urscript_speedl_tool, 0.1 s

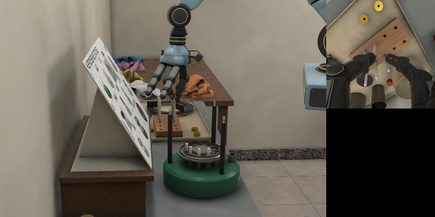R 44 415 1600, -4 100 -6, -58 -7 -81, 18, tips 0 -22 176, 30 121 160, 0 19 178, -30 125 157. Base. Camera 1369, 0 29 96, 100 0 0

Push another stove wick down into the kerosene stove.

speedl(in_tool([-0.012, -0.010, 0.003, 0.00, 0.00, 0.00]), a=5)
rq_move(225)
set_thumb([0.000, 0.000, 0.000])
set_index([0.000, 0.000, 0.000])
set_middle([0.000, 0.000, 0.000])
set_ring([0.000, 0.000, 0.000])
set_base([0.000, 0.000, 0.00])
